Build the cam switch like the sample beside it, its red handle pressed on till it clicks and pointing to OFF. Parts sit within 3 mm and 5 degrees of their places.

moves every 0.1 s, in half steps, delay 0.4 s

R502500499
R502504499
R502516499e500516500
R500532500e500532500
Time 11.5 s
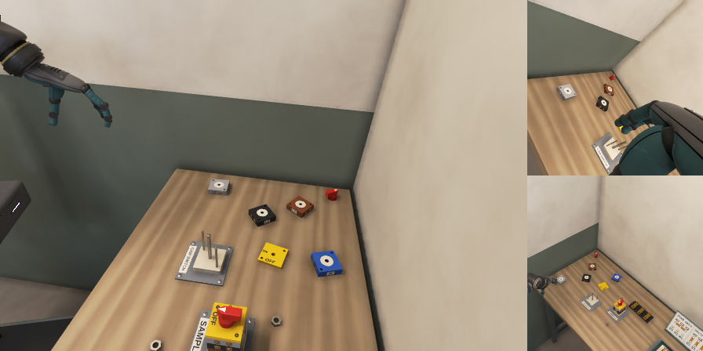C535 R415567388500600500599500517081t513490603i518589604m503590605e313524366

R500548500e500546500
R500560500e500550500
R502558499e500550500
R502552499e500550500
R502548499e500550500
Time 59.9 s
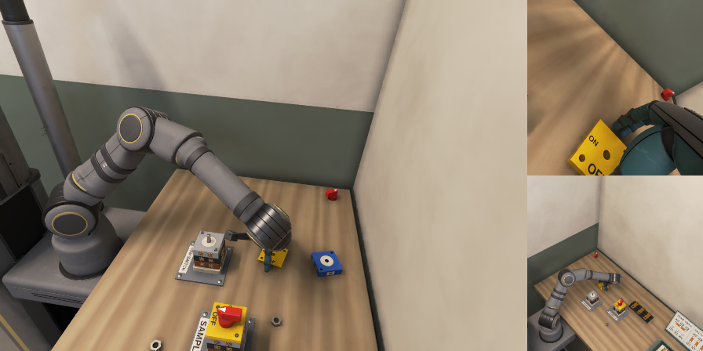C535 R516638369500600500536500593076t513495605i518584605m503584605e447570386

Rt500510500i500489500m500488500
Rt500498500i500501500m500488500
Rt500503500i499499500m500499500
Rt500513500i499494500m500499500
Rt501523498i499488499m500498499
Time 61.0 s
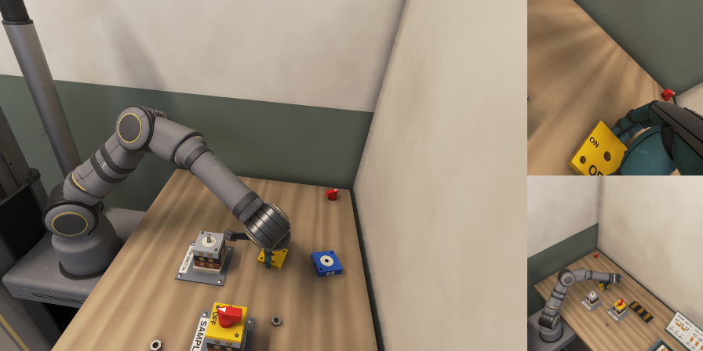C535 R515638369500600500536500593053t513506605i517571606m503572605e447570386

R449416490499564498500e388428509
R438420490500574500500
R441440491502568499500
R453460490503554501500
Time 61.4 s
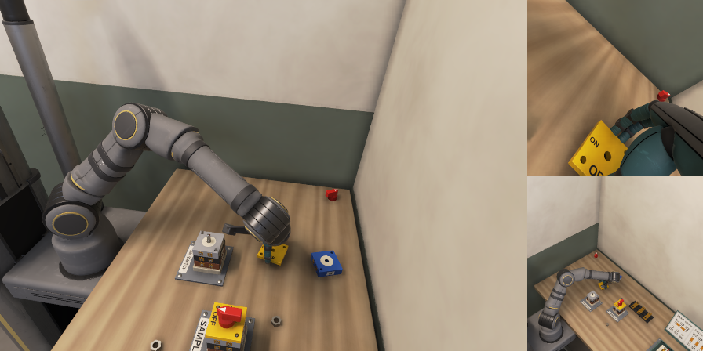C535 R515633369500600500540500592053t513506605i518571605m503572605e444567386

R460476492501542504500
R467478493501538504500e390498360
R462474491500544500500e395512388
R446466489499562498500e388516449
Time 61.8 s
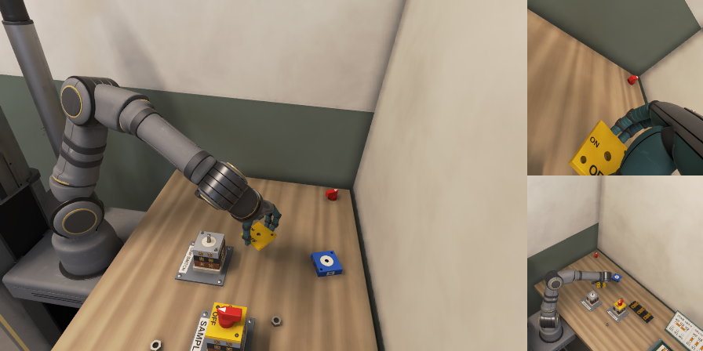C535 R505619368501600499573500568053t512506605i518571605m503572605e421555385

R428468485499576498500e378518494
R419482484497580499500
R424498486497572499500
R440506489498556501500
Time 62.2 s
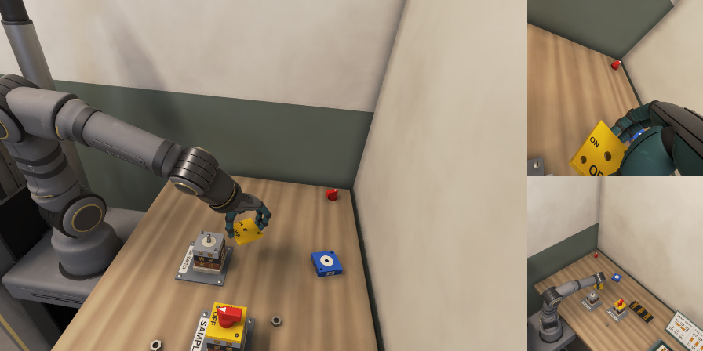C535 R498615366499600500588501547053t512506605i518571605m503572605e401553364

R460506492501536502500
R481504496501518502500
hold
hold
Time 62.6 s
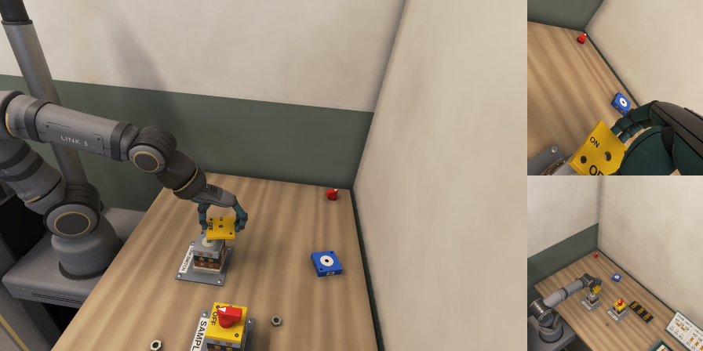C535 R484612364501600500600499503053t512506605i518571605m503572605e380556365

hold
hold
R504504499
R504508499498500501500
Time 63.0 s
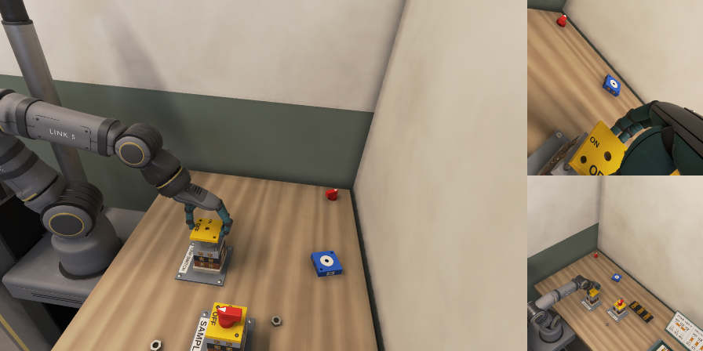C535 R479612363500600499599499486053t512506605i518571605m503572605e375558369

R502512499
R502514499498502501500
R502514499
R502514499
R502514499
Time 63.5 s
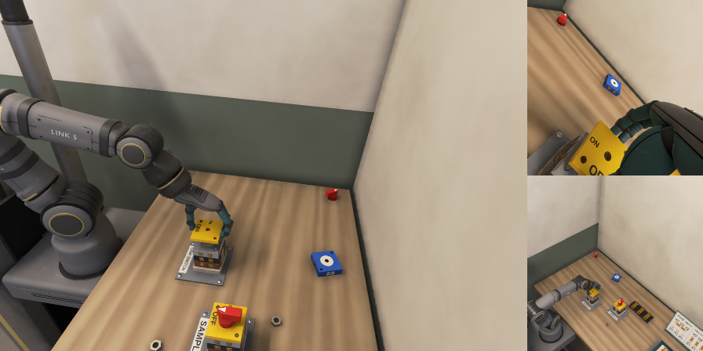C535 R479613363500600499599500486053t512506605i518571605m503572605e375557369

R502514499
R502514499
R502514499
R502514499
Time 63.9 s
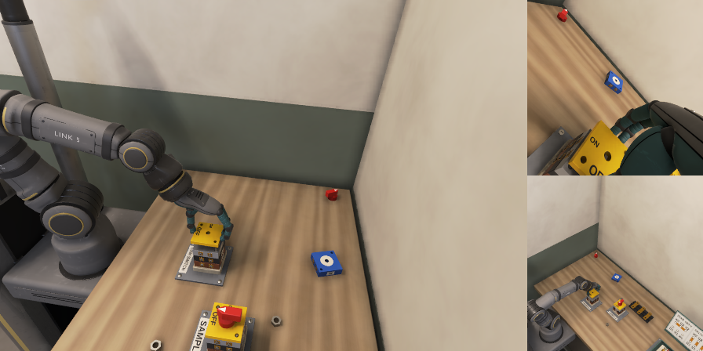C535 R479616363500600498599500485053t512506605i518571605m503572605e376557370

R502514499
hold
hold
R500502500
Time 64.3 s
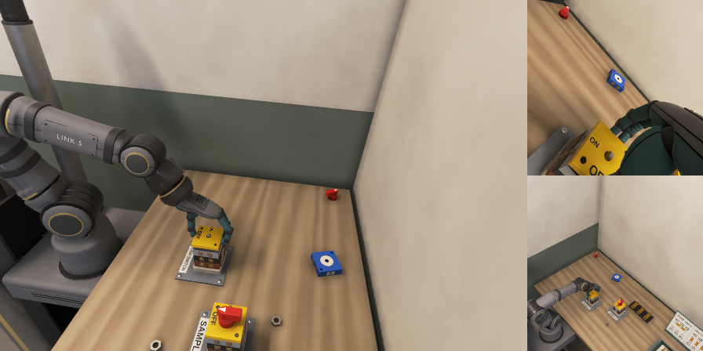C535 R479618363500600498599500485053t512506605i518571605m503572605e376557370

hold
hold
R502500499t501514499i499491499m501495499
R502498499t500503500i500498500m500499500
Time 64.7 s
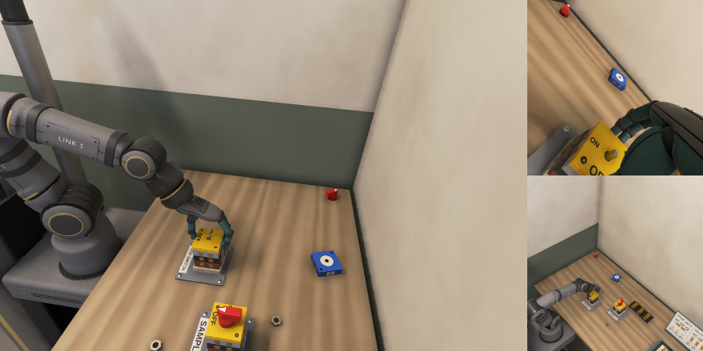C535 R479620363500600498599500485053t512506605i518571605m503572605e377557370

Rt500499500i500501500m500501500
R502496499t500499500i500501500m500501500
R502482499t500498500i500502500m500502500
R505466502498498501500t500498500i500502500m500503500
R521448516494486502500t500494500i500507500m500506500
R541444534490470502500i500506500
R568460555483452500500t501497500i500504500
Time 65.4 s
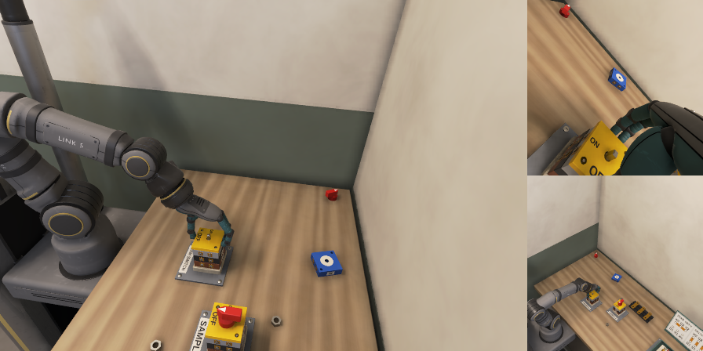C535 R479619363500600498599500485057t512504604i518573605m503574605e377557370

R587484571480440497500
R599500580477432496500
R601506583476428492500
R601506583477428490500
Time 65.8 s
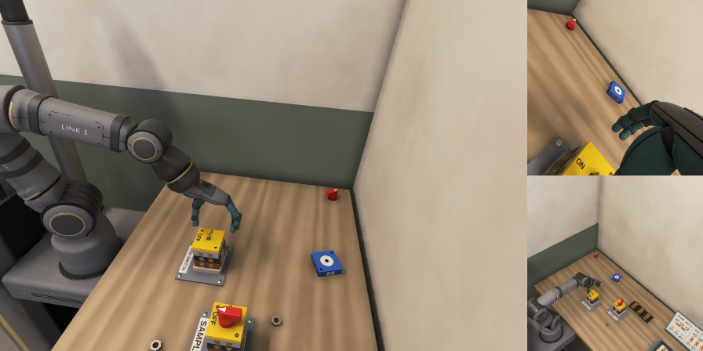C535 R484611367499600494600500497068t512499604i518579605m503579605e379556369

R601506583478428487500
R600506582481428484500
R599506580482428481500
R600508577483428479500
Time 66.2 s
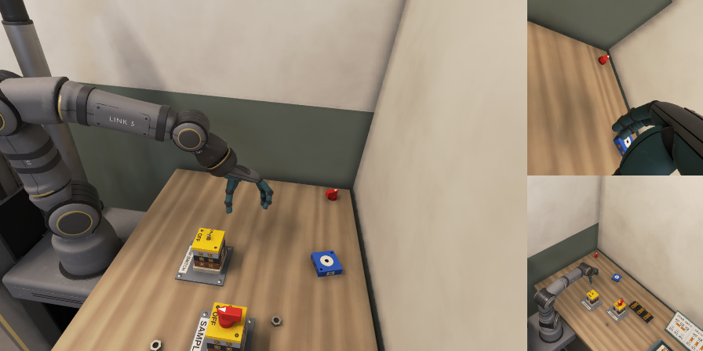C535 R501610380507598481593501538068t513499604i518580605m503580605e395552370

R600508577485428478500
R600512577489428476500
R598516576493428475500
R596528572494426474500
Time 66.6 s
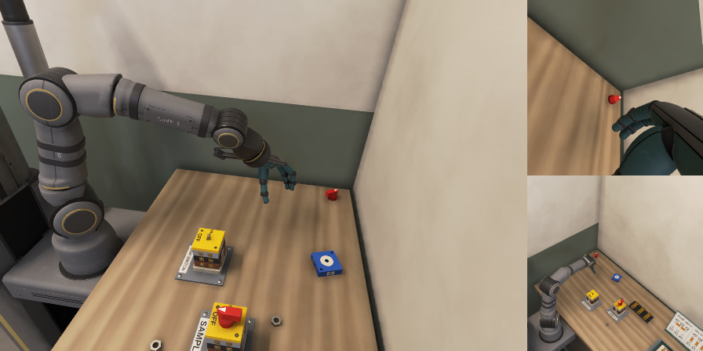C535 R519611395525594476567501574068t513499604i518580605m503580605e413552380

R593540569496426474500
R588554561501428474500
R576562552503436475500
R559554535505450479500
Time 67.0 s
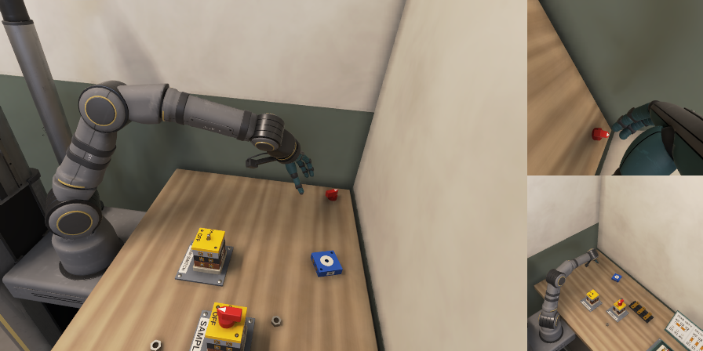C535 R537613410547587485529501596068t513499604i518580605m503580605e431559389

R541540523505464485500
R523520510503480492500
R510510503
hold
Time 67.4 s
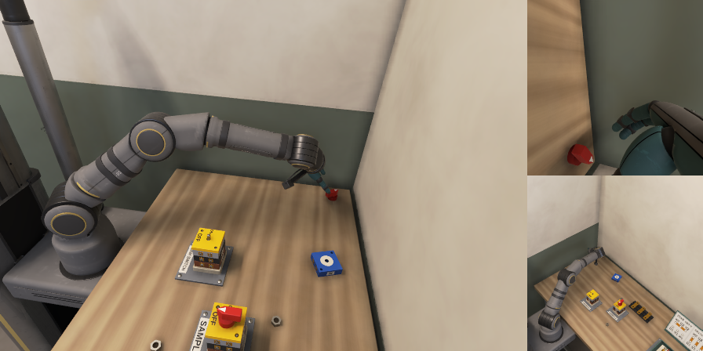C535 R553623422561579508487501599068t513499604i518580605m503580605e450574389

hold
hold
hold
hold
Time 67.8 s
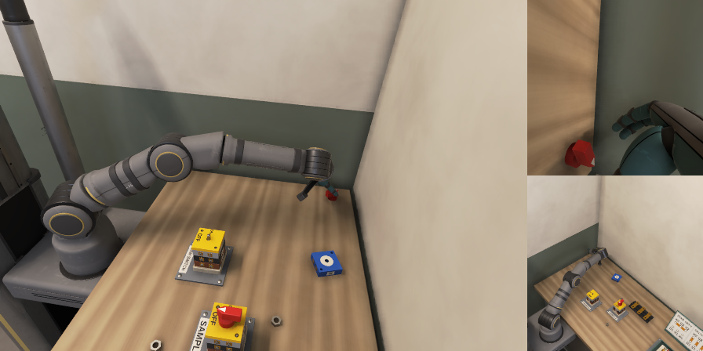C535 R557627425563576517474500597068t513499604i518580605m503580605e458585387

R499496498
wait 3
R503508501t500503500i500496500m500497500
R508518505t500508500i500491500m500491500
R514530508t500512500i500487500m500488500
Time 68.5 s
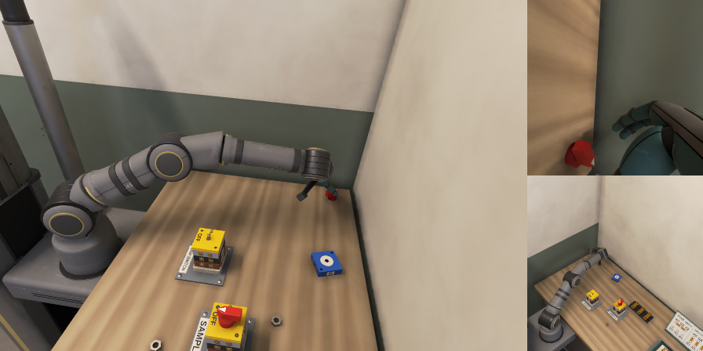C535 R557626425563576517475500597068t513499604i518580605m503580605e458585387

R516536509t500512500i500487500m500488500
R513534506t500511500i500488500m500488500
R508528503t500511500i500488500m500488500
Rt500510500i500488500m500488500
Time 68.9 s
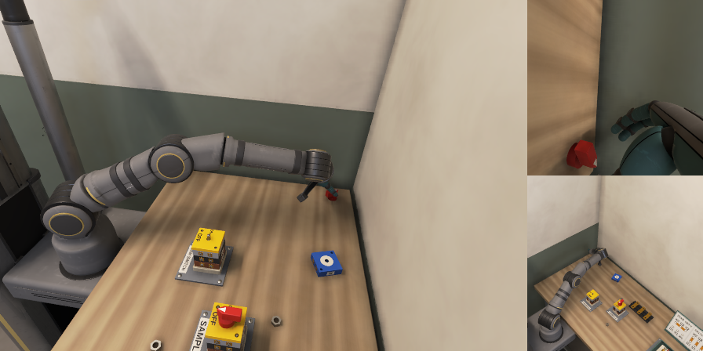C535 R558628425563576517475500597058t513503605i518574605m503574605e459586387

R500506500t500510500i500495500m500495500
Rt500506500i500496500m500495500
R499500498t500504500i500498500
Rt500500499i500499500m500499500
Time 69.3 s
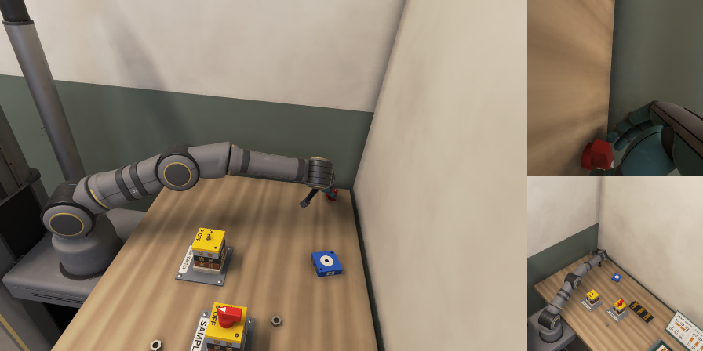C535 R560634427563576517475500597030t513517605i518558605m503559605e461592388

Rt500506498i500495499m500498499
Rt500502500i500499500m500499500
Rt500505499i500497499m500498499
Rt500497500i500501500m500496500
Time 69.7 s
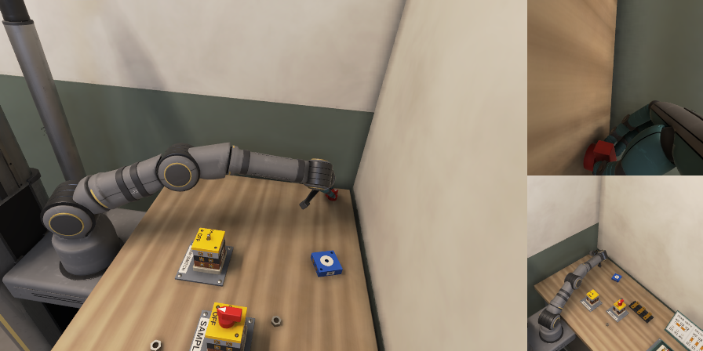C535 R560635427563576517475500597016t513524605i518553605m503553605e461592388

Rt500497500
Rt500504499i500497499m501500500
Rt501514496i500492497m501498498
Rt502521493i499487495m500496497
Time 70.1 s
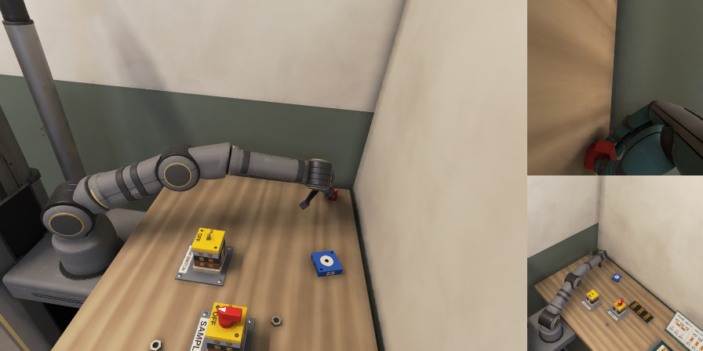C535 R560635427563576517475500597013t513526604i518551605m503553605e462592388

Rm500494497
hold
hold
R497486497
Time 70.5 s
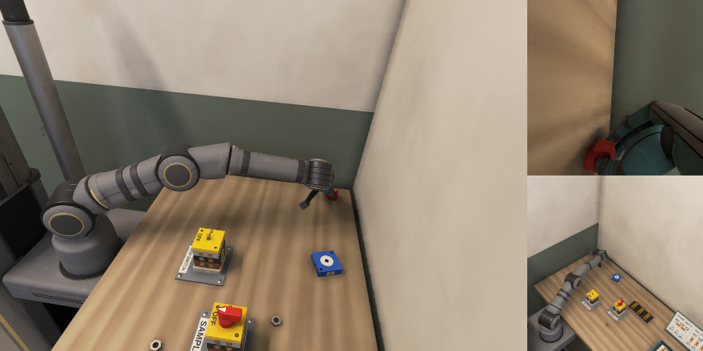C535 R560635427563576517475500597010t513528603i518550604m504551605e461592388

R489474494499502498500
R467466481499510498500e460424507
R442468467500518500500e431390505
R417474452500524500500e409378498
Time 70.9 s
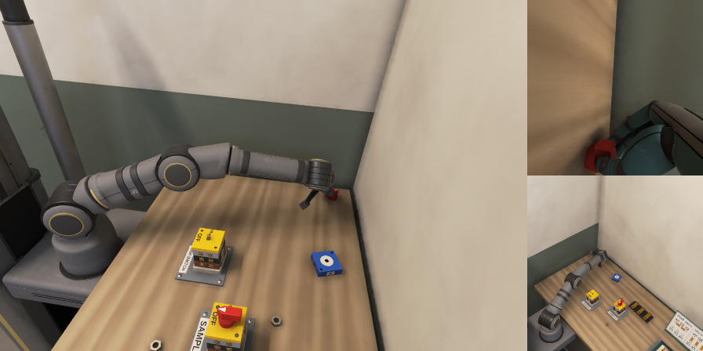C535 R560635427563576517475500597009t513529603i517550604m503551604e462592388

R405484442500528500500
R398500441501530502500
R397512439501530502500
R403522443499528503500
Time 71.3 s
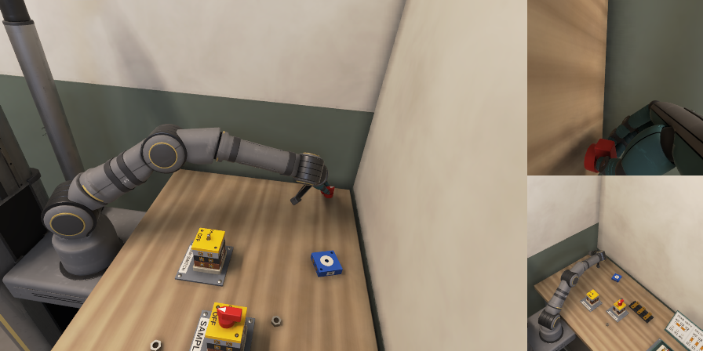C535 R554629423565575512481500598009t513529603i517550604m503551604e455581388

R414526449499526503500
R434522461499520503500
R455516472499514503500
R477510485
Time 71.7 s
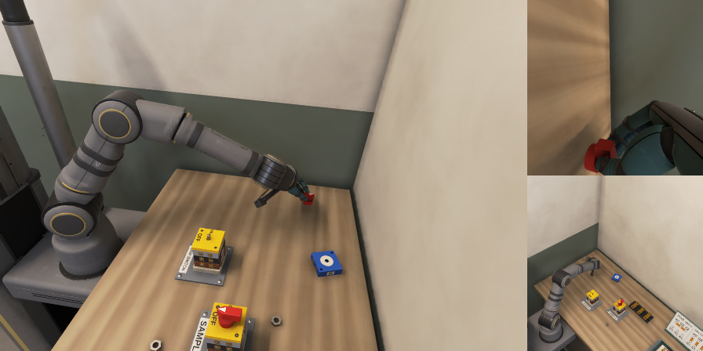C535 R536629412567575501500500600009t513529603i517550604m503551604e437563385

R491504493501504502500
hold
hold
hold
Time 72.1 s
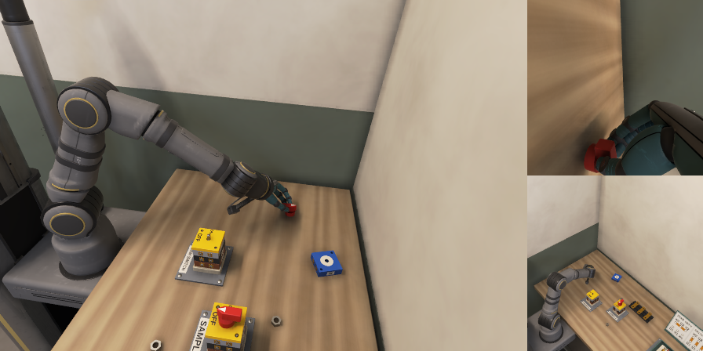C535 R525633405566575492511500599009t513529603i517550604m503551604e426556382

hold
Rt500517494i500487495m500495498
R500500500
hold
R502502499
R502500499
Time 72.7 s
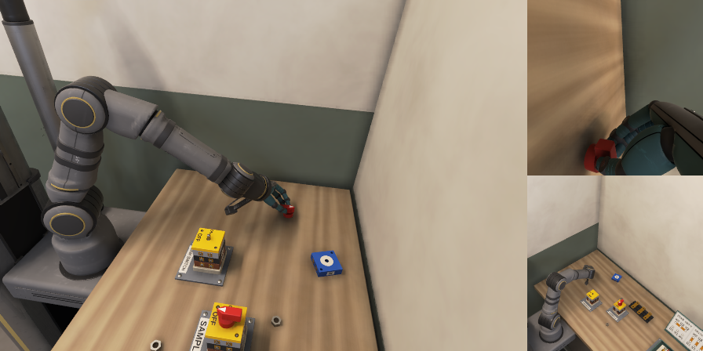C535 R524633405565575492512500599009t513529603i517550604m503551604e425556382

hold
hold
hold
R501504497503500501500
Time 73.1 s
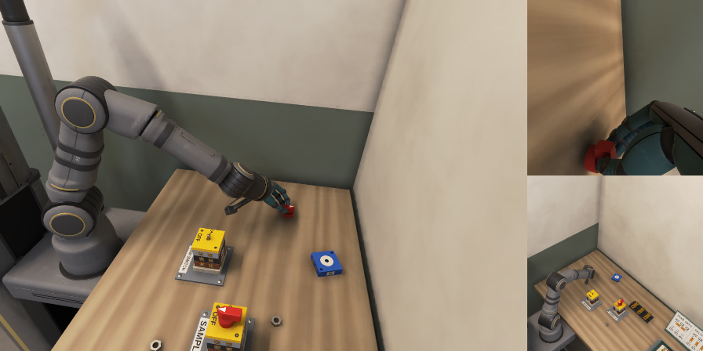C535 R524633405565576492512500599009t512529604i517549604m503551604e425556382

R501508497504500505500
R503512497505500507500
R501508497504500505500
R501506497t503518493
hold
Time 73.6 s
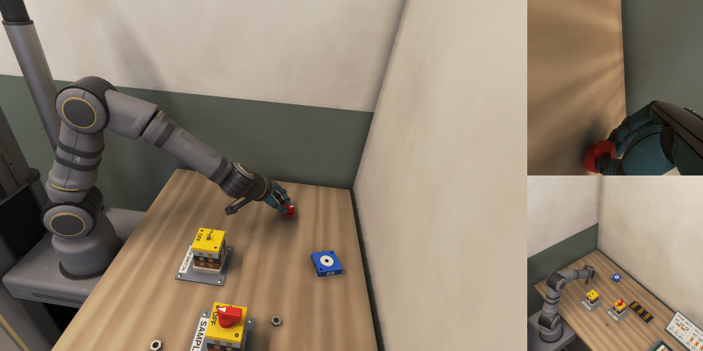C535 R524633405565576492512500599009t512528604i517549604m503551604e425556382

hold
R500500500t502515494i500490496m500496498
R500498500t501506498i500496498m500498499
Rt500499500i500501500m500501500
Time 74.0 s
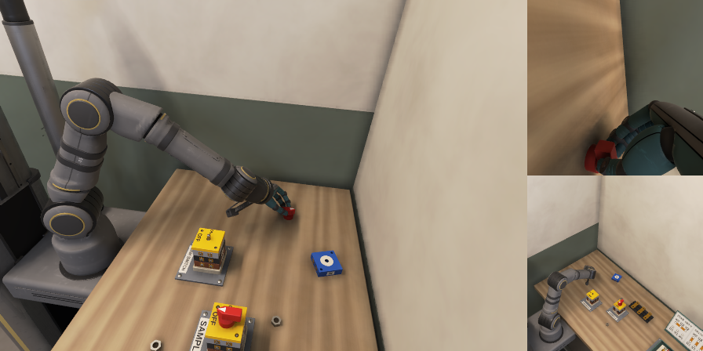C535 R524635405563578494512498599009t512528604i517549604m503551604e427557382

R501498497501500502500t500499500i500501500
R504496499502498512500t500498500i500502500m500502500
R506494498503498525500t500498500i500502500m500502500
R511492500504496544500t500495500i500504500m500504500
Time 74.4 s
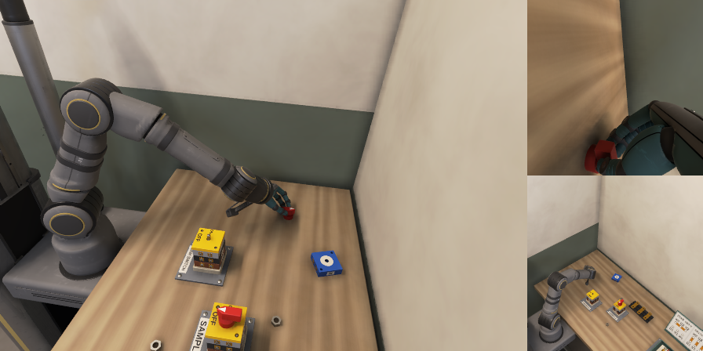C535 R524635405563578494512498599010t512528604i517550604m503551604e427557382

R515492499504496561500t500493500i500507500m500507500
R516492498505494573500i500507501
R515492494503494576500t501496501i501505501m500504501
R511494496503496563500e585570510
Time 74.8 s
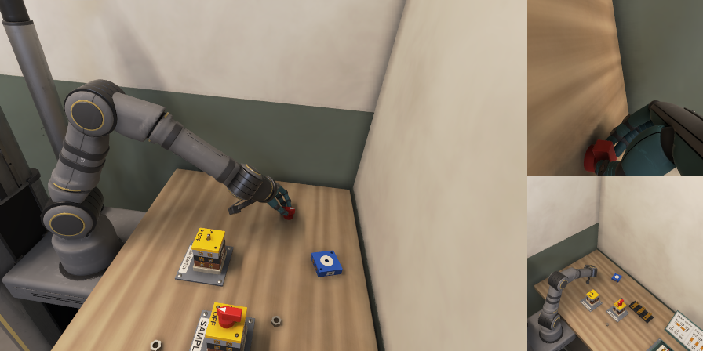C535 R525634405555583496512497599015t512525604i517552604m503554604e429557382

R507494497502498544500
R502496499500498523500
hold
hold
